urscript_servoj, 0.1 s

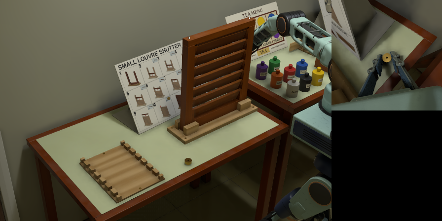R joints 18 82 -1 48 50 50 73, 739 -75 27, 34 48 -81, 82 -57 1, 27. Torso joints 386. Base. Camera -685 1302 1169, 66 -51 -55, -61 -80 1
servoj([0.3185, 1.4365, -0.0239, 0.8432, 0.8666, 0.8696, 1.2709])
rq_move(205)
set_torso([0.386])
set_base([0.000, 0.000, 0.0000])

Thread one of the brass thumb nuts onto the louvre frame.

servoj([0.3271, 1.3944, -0.0223, 0.8895, 0.8659, 0.8708, 1.2608])
rq_move(216)
